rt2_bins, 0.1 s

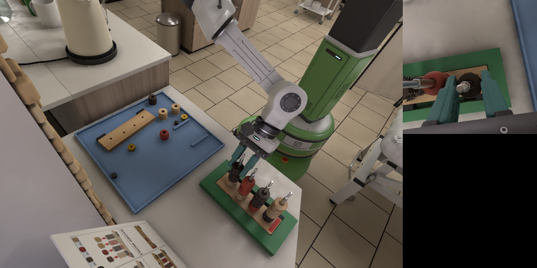R 708 289 843, 48 14 -87, 28 -96 0, 32. Base. Camera 1004 497 1366, -38 -52 -77, -88 47 11

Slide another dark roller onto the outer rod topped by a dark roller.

0 128 128 128 128 128 128 126 128 128 128
